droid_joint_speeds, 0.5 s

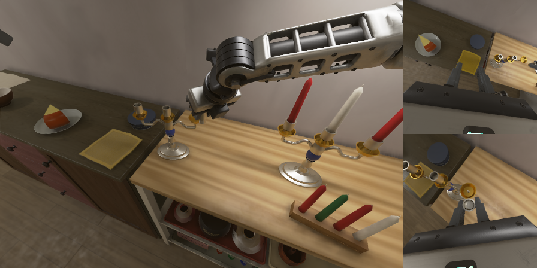R joints 111 29 -109 110 -107 59 66, 499 -41 212, 51 21 -83, 37 -93 0, 24. L joints 113 65 -78 84 -83 89 3, 518 365 406, 52 -20 -83, -35 -94 0, 36. Torso joints 378. Base. Head -5 43. Camera 123 -7 483, 73 -6 -68, -8 -100 0

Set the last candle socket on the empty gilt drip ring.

[-0.03, -0.05, 0.01, -0.09, 0.01, -0.01, -0.04, 1.00, 0.00, 0.00, 0.00, 0.00, 0.00, 0.00, 0.00, 0.68, 0.000, 0.000, 0.000, 0.000, 0.00, 0.00]
